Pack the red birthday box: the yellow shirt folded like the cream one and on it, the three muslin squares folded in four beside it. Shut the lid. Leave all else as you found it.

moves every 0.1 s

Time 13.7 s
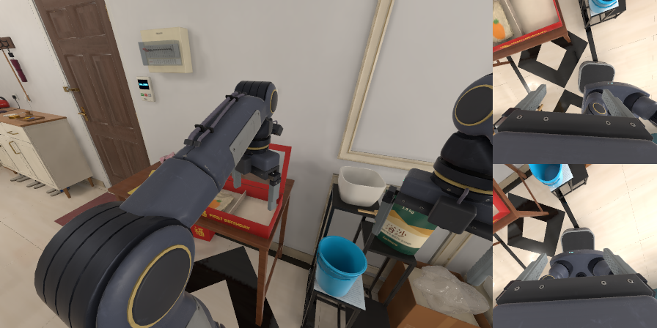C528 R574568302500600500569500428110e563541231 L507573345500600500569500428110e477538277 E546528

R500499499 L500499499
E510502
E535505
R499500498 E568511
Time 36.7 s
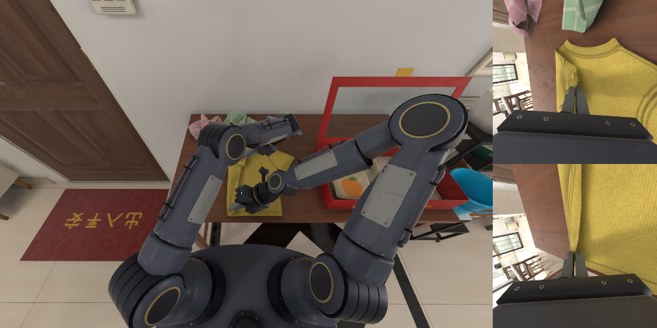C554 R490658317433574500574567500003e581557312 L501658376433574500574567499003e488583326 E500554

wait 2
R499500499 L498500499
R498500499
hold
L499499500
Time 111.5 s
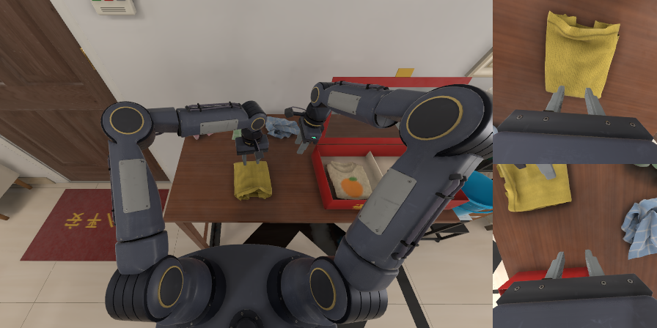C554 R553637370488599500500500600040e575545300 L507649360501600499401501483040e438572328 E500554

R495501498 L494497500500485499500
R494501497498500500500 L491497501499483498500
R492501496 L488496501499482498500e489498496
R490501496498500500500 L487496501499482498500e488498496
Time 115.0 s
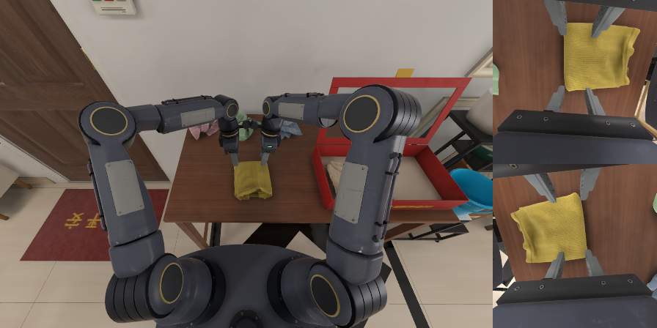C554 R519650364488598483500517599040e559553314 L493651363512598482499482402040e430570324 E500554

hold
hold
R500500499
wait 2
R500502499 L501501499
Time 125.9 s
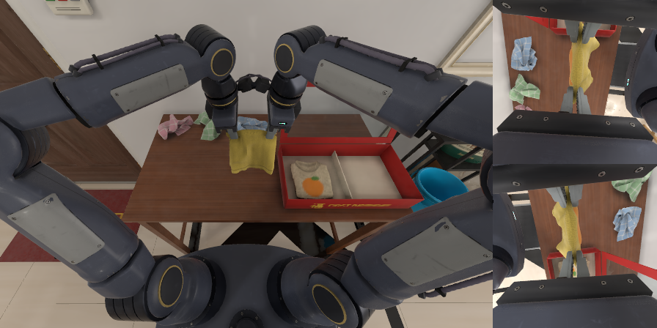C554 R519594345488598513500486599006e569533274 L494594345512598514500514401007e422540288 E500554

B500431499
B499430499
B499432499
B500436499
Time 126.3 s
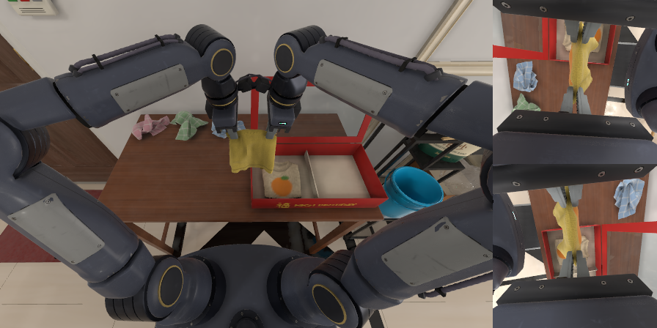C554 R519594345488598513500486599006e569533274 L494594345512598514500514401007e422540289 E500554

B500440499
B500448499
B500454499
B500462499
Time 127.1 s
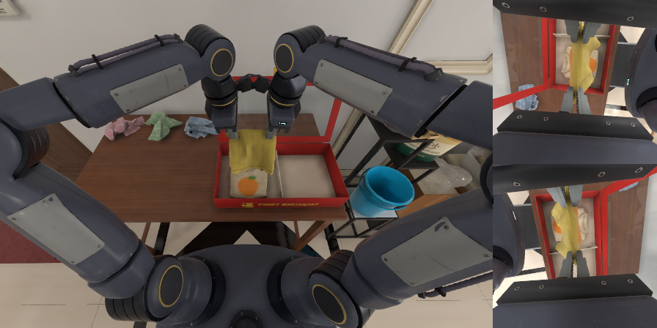C554 R518594345488598513500486599006e572533274 L494594345512598514500514401007e425540288 E500554

hold
hold
hold
hold
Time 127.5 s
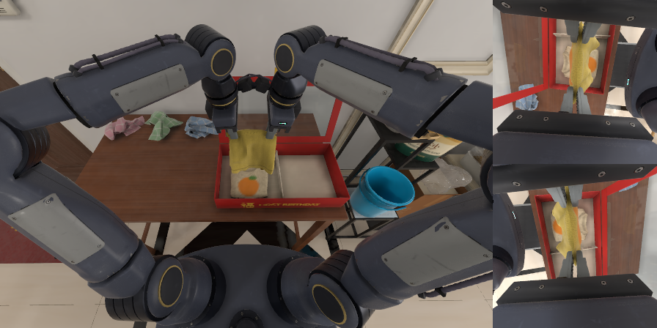C554 R519594345488598513500487599006e572533274 L494594345512598514500514401007e425540288 E500554

hold
hold
hold
hold
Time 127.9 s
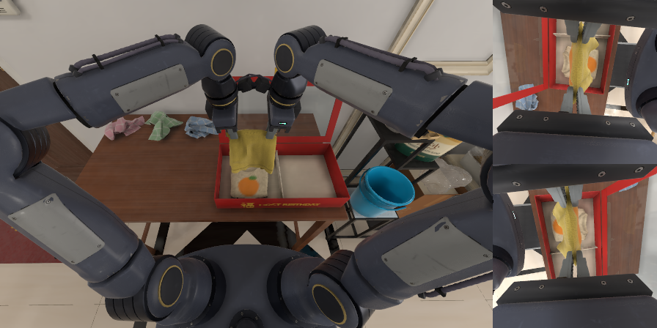C554 R519594345488598513500487599006e572533274 L494594345512598514500514401007e426540288 E500554

hold
hold
hold
hold
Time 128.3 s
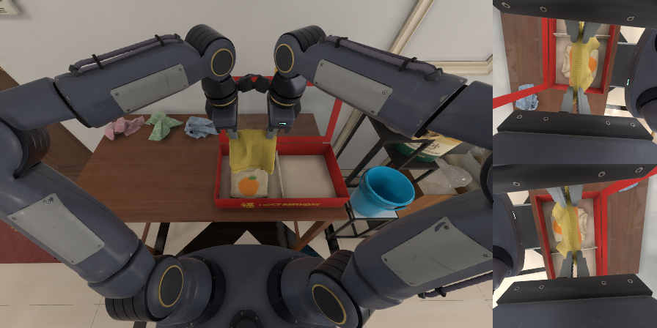C554 R519594345488598513500487599006e572533274 L494594345512598514500514401007e426540288 E500554

hold
hold
hold
hold
R500501504 L500501504
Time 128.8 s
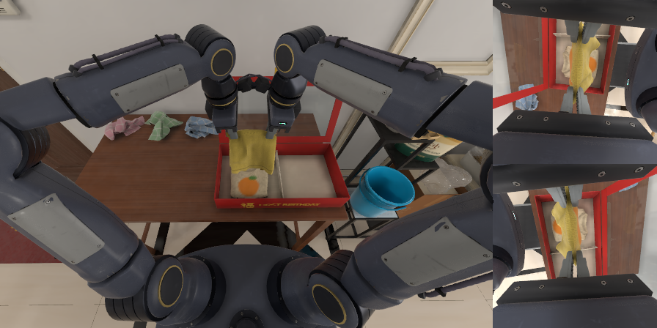C554 R519594345488598513500487599006e572533274 L494594345512598514500514401007e426540288 E500554

R499502509 L499502509
R500503513 L499503512
R500503513 L499502512
R500503513 L500503513
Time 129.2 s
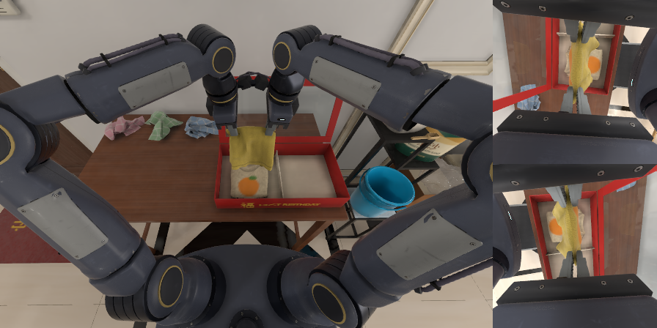C554 R518596349488598513500487599006e570533278 L494596349512598514500514401007e426542292 E500554

R500503514 L500504514
R500505515 L499505515
R499506517501499500500 L499505517501499500500
R499507518 L499506517
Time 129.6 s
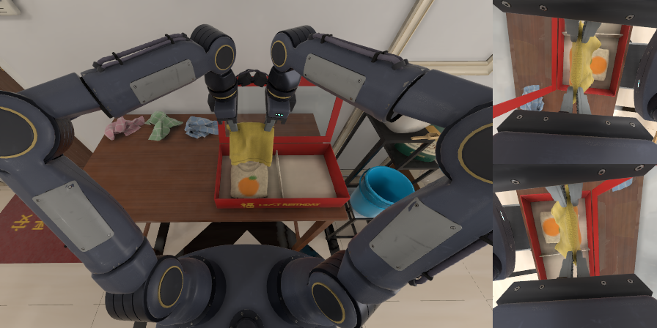C554 R518598357488598513500487599006e568535283 L494598356512598514500514401007e428544297 E500554

R500507518 L499507518
R500508517 L499509518
R500510518 L500510518
R500512518 L500511517
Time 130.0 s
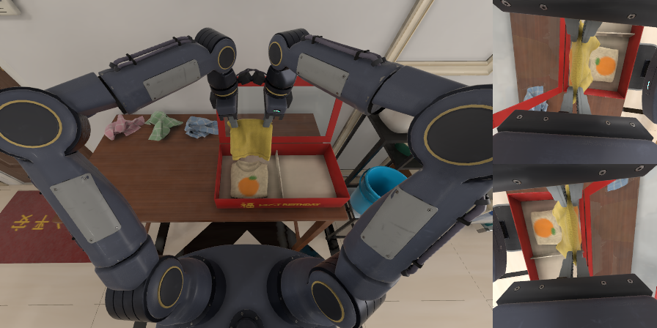C554 R518602365488598513499486599006e565537290 L494602365512598514500514401007e429547303 E500554

R500513517 L500513517500499500500
R500514517 L500515517
R500516516 L500515516
R500516512 L500515512
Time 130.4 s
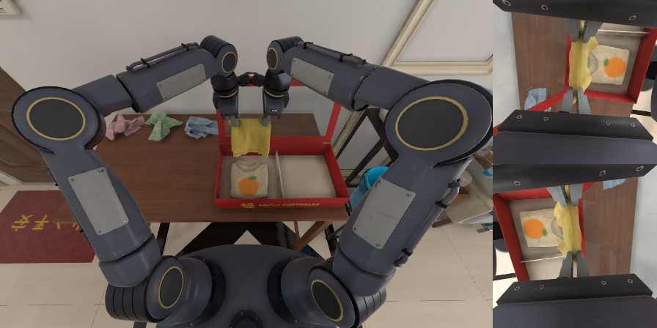C554 R518608372488598513499486599006e563540296 L493608372512598514501514401007e431551308 E500554

R500515508 L500515508
R500513502 L500514502501501500500
R500512497501500500500 L500512497
R501510493502500500500 L499510493502500500500
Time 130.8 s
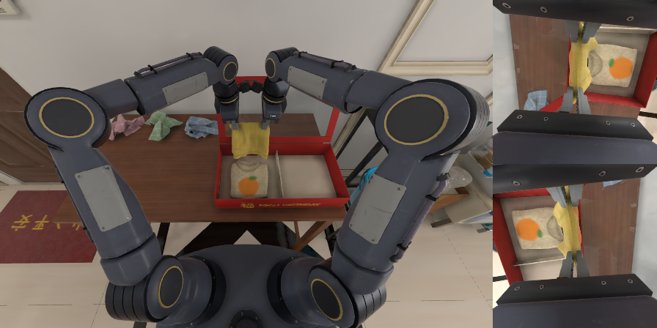C554 R518615374488598514499486599006e562541299 L494615374512598514500514401007e431553310 E500554

R501509491 L499509491
R500508490502500500497 L500508490502500500500
R500508490502500500500 L500508490e494500497
R500506489502500500500 L500507489502500500500
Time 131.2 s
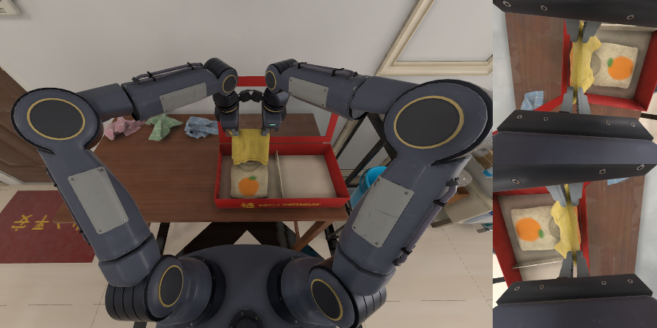C554 R518619371488598516499484599006e564540296 L493619370512598517501517401007e429552308 E500554

R500505488502500500500 L500506488
R500504488502500500500 L500504488502500500500
R500505489502500500500 L500504489
R500504489 L500504489501500500500
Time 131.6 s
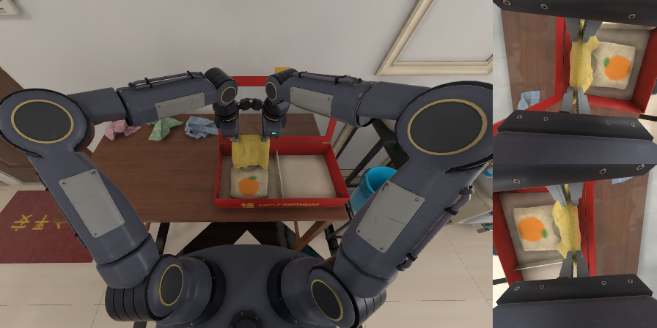C554 R518621366488597519499481598006e565538293 L493622366512597519501519402007e427550305 E500554

R500503490501500500500 L500503490502500500500
R501503490 L500503490
R501502491502500500500 L500502491
R500501494 L500501494
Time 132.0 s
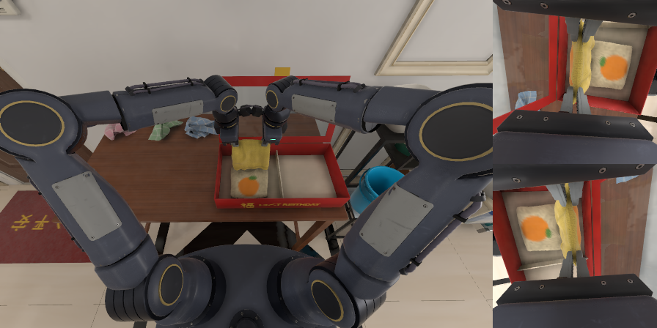C554 R518623362488597520499479598006e566537290 L494623362512597521501521402007e426548303 E500554

hold
hold
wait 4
L500499499
R500498499500500500500 L500498499
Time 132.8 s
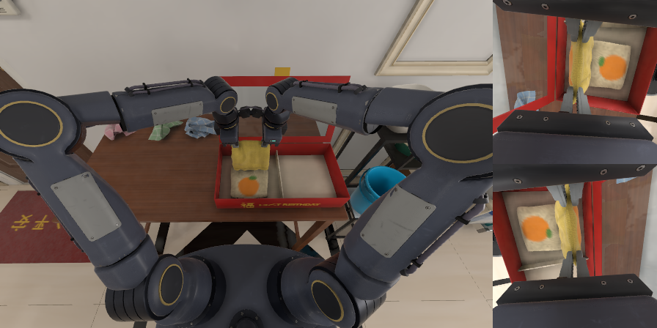C554 R518623362488597521499479598006e566537289 L494623361512597520501520402007e426548303 E500554

R500496500499500500500 L500495500500500500500
R500493501498500501500 L500493501499500500500
R500493502498500501500 L500492502498500500500
R500493503498500500500 L500492503498500500500
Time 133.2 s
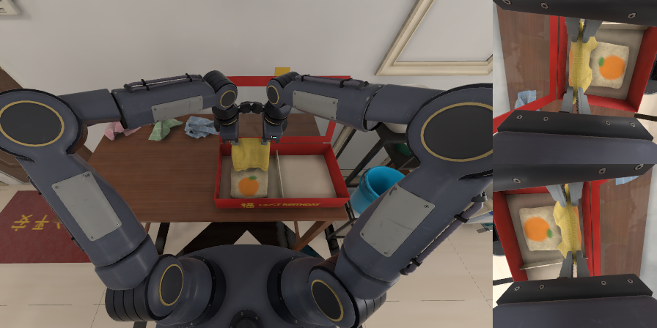C554 R518621363487598518499482598006e566537290 L493620362512598518501518402007e427548303 E500554

R500493504498500500500 L500492504498500500500
R500493505498500500500 L500493505498500500500
R501494507498500500500 L500494506498500500500
R500494510 L500495510500500500500
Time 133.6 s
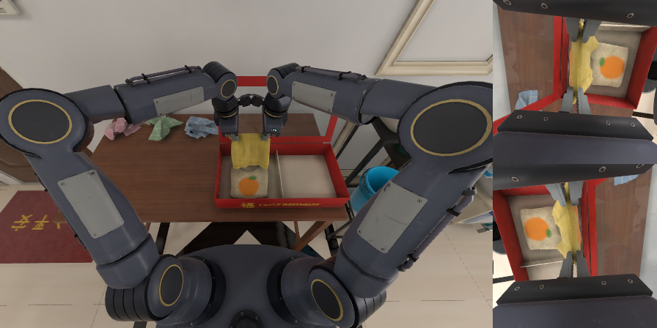C554 R518618366487598515499485599006e565538293 L494618365512598515501515401007e428549305 E500554

R500496515502500500500 L500496515502500500500
R500497517504500500500 L500496517504500500500
R500497516505500500500 L500497516505500500500
R500500511504500500500 L500500512505500500500
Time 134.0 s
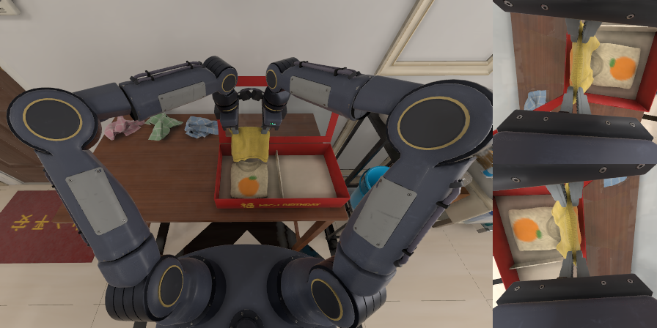C554 R518617372487597519499481598006e564540296 L493617372512597519501519402007e429551307 E500554

R500505506504500500500 L500506506504500500500
R501510502503500500500 L500510501503500500500
R500511499503500500500 L500511499503500500500
R500510495 L500510495
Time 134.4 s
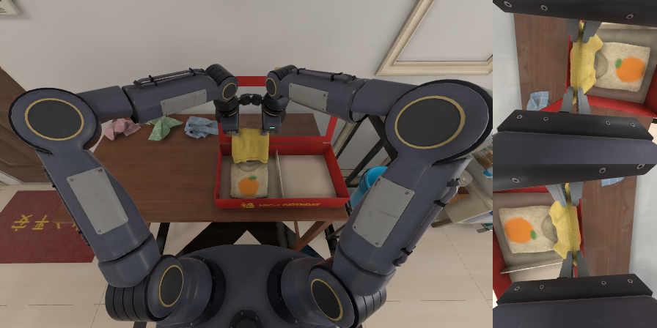C554 R518621374487596523499477597006e564540296 L494621373512596524501524403007e429551308 E500554

R500508488 L499508488
R500505482 L499505482
R500504479 L500504479e494496492
R500504480 L501504480
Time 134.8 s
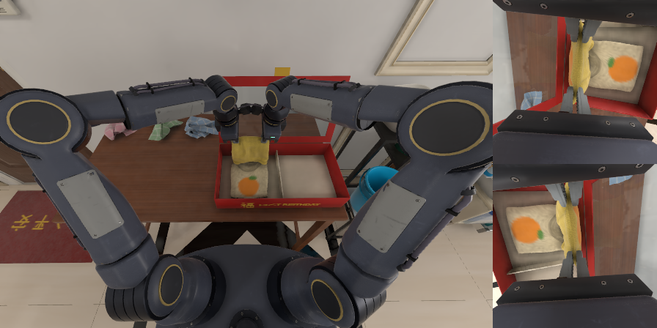C554 R518624367487596523499476597006e565538293 L493624366512596525501525403007e427549305 E500554

R500505483 L500505483
R501504485 L500504486
R501504487 L500504488
R500503489 L500503489
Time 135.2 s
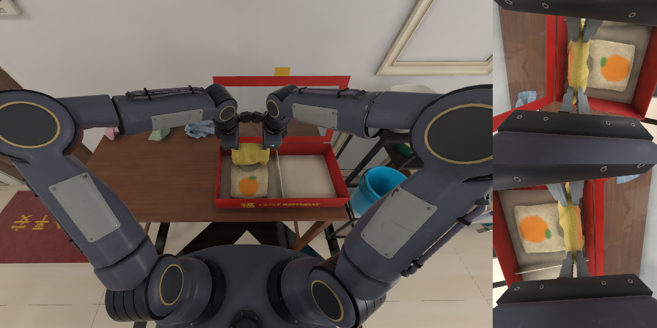C554 R518626361487596523499476597006e567537289 L494626361512596524501524403007e426548302 E500554

R500503490 L500503489
R500503491 L500503490
R500503491 L500503492
R500502493 L500502494
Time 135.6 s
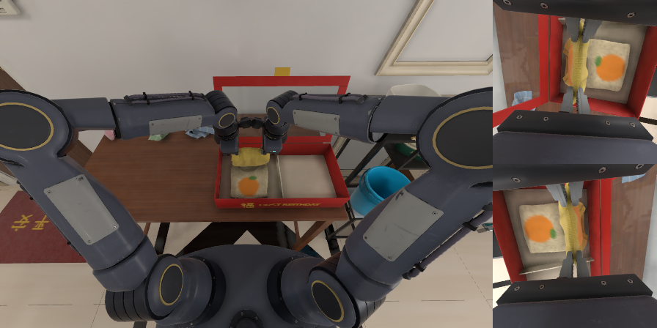C554 R518628358487596523499476597006e567536287 L494628357512596524501524403007e426547300 E500554

hold
L500499498
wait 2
R500501496501500500500 L500502496
R500503492502500500500 L500504493501500500500
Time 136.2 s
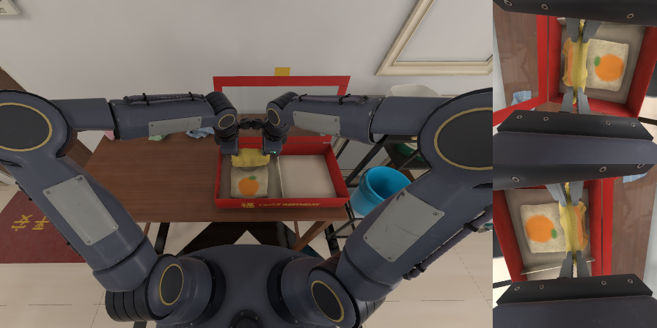C554 R518628356487596523499476597006e567536287 L494628356512596524501524403007e426546300 E500554

R500504490 L500505490502500500500
R500505489502500500500 L500505489
R500508488 L500507487502500500500
R500509486502501500500 L500508486
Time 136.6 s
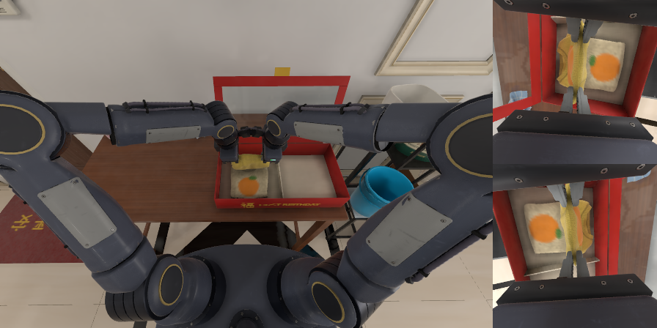C554 R518630353487596526499474597006e568535284 L494630353512596526501526403007e426545297 E500554

R500510484503501500500 L500510485502500500500
R500511483503500500500 L500512483503500500500
R500513481503500500500 L500514481503500500500
R500515481503500500500 L501515481503500500500
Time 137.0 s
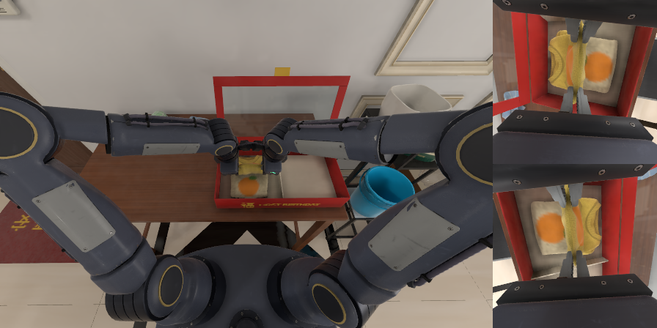C554 R518636345487595530500470595006e568534281 L494636345512595530501530405007e426543295 E500554

R500516481503500500500 L500516481503500500500
R501517482503500500500 L500516481503501500500
R500516483503500500500 L500516483
R500516484 L500516484502500500500
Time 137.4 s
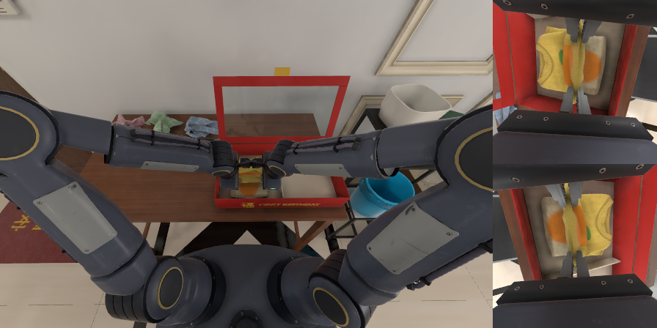C554 R518643339487593533499466594006e565533280 L494643338512594533500533406007e429542294 E500554

R500514487501500500500 L500514486
R500513488 L500513488
R500511490 L500511491
R500510492 L500510492
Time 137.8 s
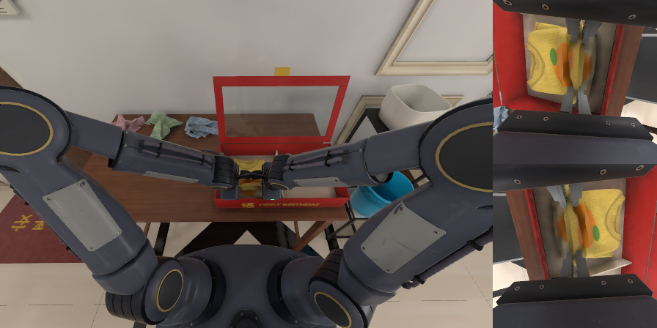C554 R518649334487593534499465594006e561533281 L494649333512593534501534406007e431542296 E500554

R500508493 L500508492e502503507
R500507494 L500507494
R500504496 L500504496
hold
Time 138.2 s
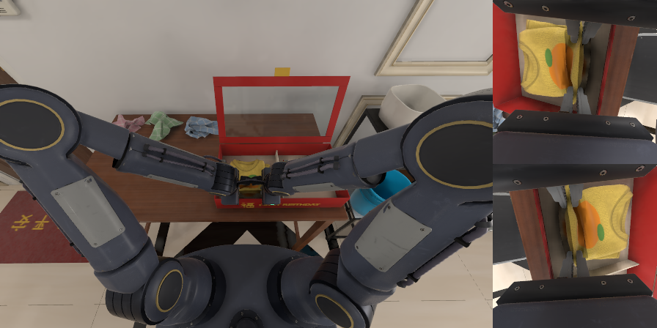C554 R518653331487593534499465594006e558533281 L494653331512593534501534406007e432543298 E500554

hold
hold
R501499500499500500524 L500500499499500500523
L500499499498500500500
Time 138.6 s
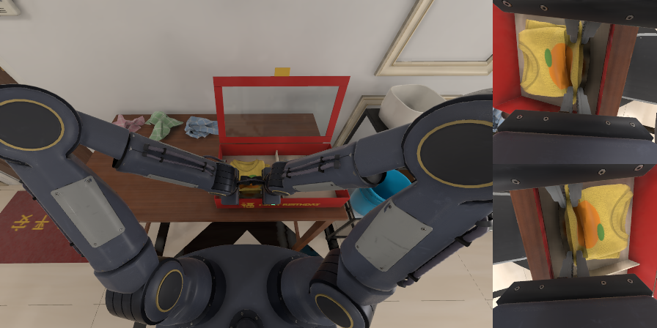C554 R518652331487593533500466594006e558533282 L494653331512593533501534406007e432543298 E500554

R501498499498500500500 L500498500497500500500
R500497499497500500500 L500497499497500500500
R500496499496500499500 L500496499496500500500
R500494499495500499500 L500494499495500500500
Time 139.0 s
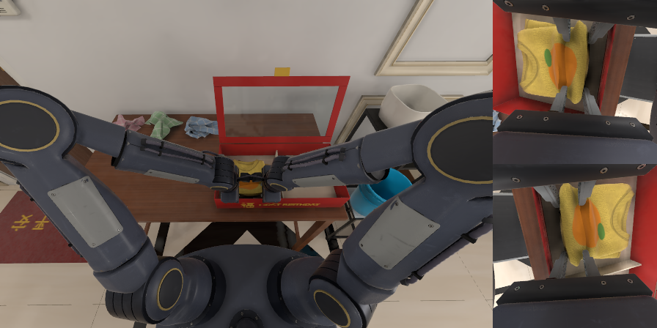C554 R518651331488595529499471596030e561534283 L494651331512595528501528404030e431543298 E500554

R501492498494500500500 L499493499494500500500
R501491497493500500500 L500491498493500500500
R500491497493500500500 L500491497493500500500
R499493498494500500500 L500492498494500500500
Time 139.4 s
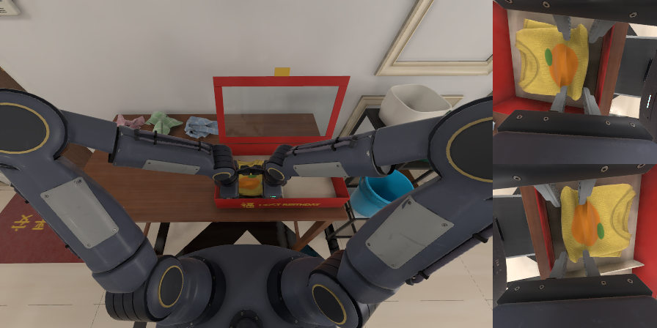C554 R518648330488597519499481598030e566534283 L493648330512598519501519402030e427544298 E500554

R499496498 L500495498
R500498499
hold
hold
hold
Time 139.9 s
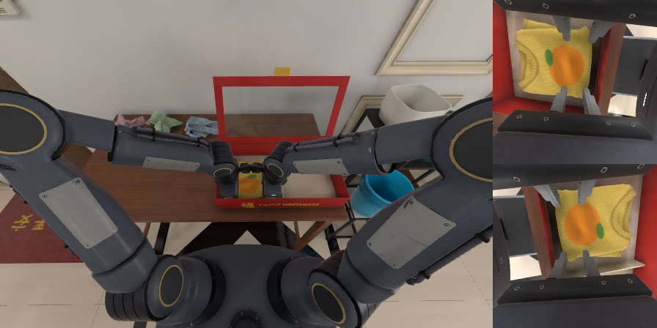C554 R518647330488598517499482598030e567535283 L494647330512598517501517401030e427545298 E500554

R500497499500500500510 L500497499500500500510
R500493499 L500494499
R500491499499500500500 L500491500
R500491499 L500491500499500500500
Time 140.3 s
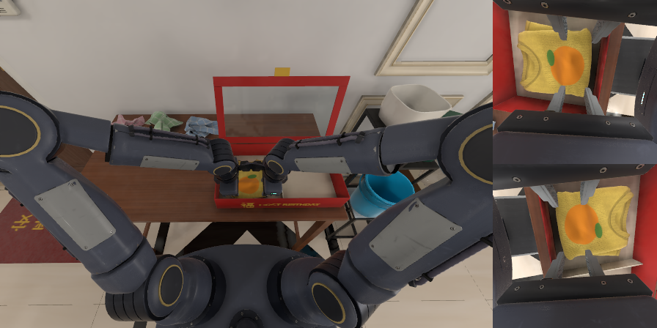C554 R518644330488598516499483599040e568534282 L494644330512598517501517401040e426544296 E500554

R500491499 L500490500
R500490500500500501500 L500490499
R501489500499500501500 L500489499
R501488500 L500488499499500500500
